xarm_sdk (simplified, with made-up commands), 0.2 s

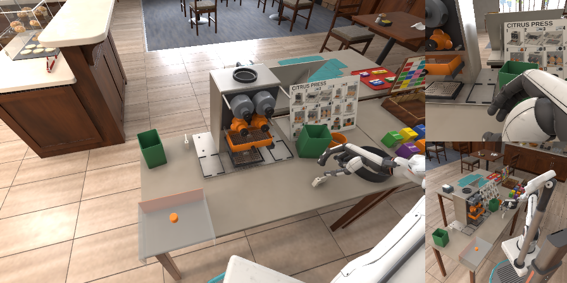R 653 -100 112, -20 60 -78, 91 41 8, 31, tips 21 40 177, 33 93 178, 9 92 178, -14 57 94, -30 55 85. Base. Camera 17 182 827, 63 23 -74, 34 -94 0
arm.set_servo_cartesian([653.1, -100.1, 111.9, 174.0, -38.8, 118.0])
arm.set_gripper_position(194)
arm.move_thumb(21.4, 40.1, 176.7)
arm.move_index(33.5, 92.6, 177.9)
arm.move_middle(8.6, 92.4, 178.2)
arm.move_ring(-14.0, 57.0, 94.0)
arm.move_little(-30.3, 55.4, 84.6)
base.move(0.0, 0.0, 0.0)

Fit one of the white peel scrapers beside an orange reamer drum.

arm.set_servo_cartesian([655.1, -116.7, 109.4, 176.7, -31.5, 126.4])
arm.set_gripper_position(195)
arm.move_thumb(21.4, 40.4, 176.6)
arm.move_index(33.5, 92.8, 177.9)
arm.move_middle(8.6, 92.4, 178.4)
arm.move_ring(-14.1, 57.4, 93.9)
arm.move_little(-30.0, 55.3, 85.0)
base.move(0.1, 0.1, 0.0)
